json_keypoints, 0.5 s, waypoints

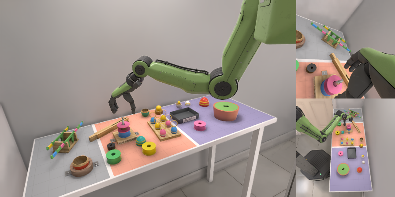R 555 -214 146, 0 -12 -99, 100 0 0, 72, tips 15 3 124, 21 90 125, 4 90 126, -12 90 122. Base. Camera 236 452 498, 27 -88 -38, -96 -27 -6
{"arm": {"points": [555.3, -199.6, 264.8, 509.2, -214.0, 145.8, 600.8, -213.9, 145.6], "thumb": [15.3, 3.3, 124.5], "index": [21.0, 90.2, 125.5], "middle": [3.8, 89.5, 125.7], "ring": [-12.3, 90.3, 121.8]}, "base": [0.0, 0.0, 0.000]}

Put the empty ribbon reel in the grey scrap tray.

{"arm": {"points": [572.6, -215.6, 198.5, 526.2, -220.0, 78.8, 617.3, -227.9, 78.7], "thumb": [15.3, 3.4, 124.5], "index": [21.1, 90.0, 125.5], "middle": [3.7, 89.4, 125.7], "ring": [-12.3, 90.0, 121.8]}}
